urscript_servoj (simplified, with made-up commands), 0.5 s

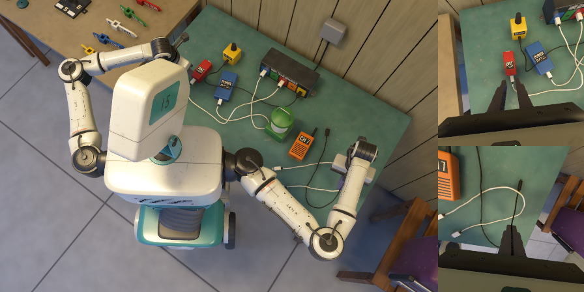R joints 85 140 -85 117 -91 99 4, 50 -595 868, -18 -3 -98, -44 -89 11, 3. L joints 94 21 -85 99 -99 81 42, 498 -4 909, 28 -20 -94, -59 -81 0, 25. Torso joints 275. Base. Camera -240 -193 2095, 33 4 -94, 4 -100 -3
right: servoj([1.4794, 2.4425, -1.4798, 2.0493, -1.5895, 1.7251, 0.0637])
right: rq_move(250)
left: servoj([1.6400, 0.3735, -1.4866, 1.7255, -1.7216, 1.4091, 0.7351])
left: rq_move(206)
set_torso([0.275])
set_base([0.000, 0.000, 0.0000])

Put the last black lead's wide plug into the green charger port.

right: servoj([1.3697, 2.4928, -1.3847, 2.0940, -1.5241, 1.7670, 0.0727])
right: rq_move(255)
left: servoj([1.6383, 0.3740, -1.4882, 1.7263, -1.7234, 1.4073, 0.7355])
set_torso([0.276])
set_base([0.000, 0.000, -0.0001])
